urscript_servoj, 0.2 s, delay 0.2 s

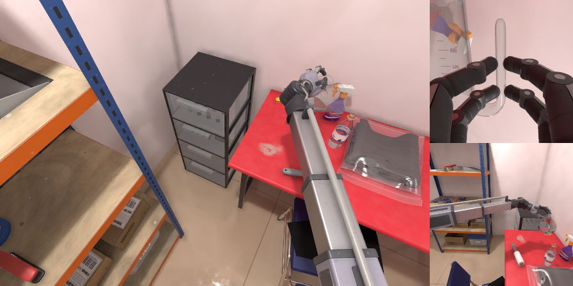R joints 16 150 198 -64 -45 34, 967 -431 353, 50 -81 -31, 65 11 75, 5, tips 19 -11 146, 18 10 146, -18 10 146, -18 -10 146. Torso joints 849. Camera 351 170 976, 57 -14 -81, -29 -96 -4
servoj([0.2829, 0.150, 0.198, -1.1238, -0.7888, 0.5858])
rq_move(245)
set_thumb([0.019, -0.011, 0.146])
set_index([0.018, 0.010, 0.146])
set_middle([-0.018, 0.010, 0.146])
set_ring([-0.018, -0.010, 0.146])
set_torso([0.849])

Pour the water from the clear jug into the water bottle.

servoj([0.2847, 0.149, 0.197, -1.1238, -0.7856, 0.5855])
rq_move(255)
set_thumb([0.018, -0.003, 0.143])
set_index([0.019, -0.004, 0.140])
set_middle([-0.017, -0.003, 0.140])
set_ring([-0.017, 0.009, 0.137])
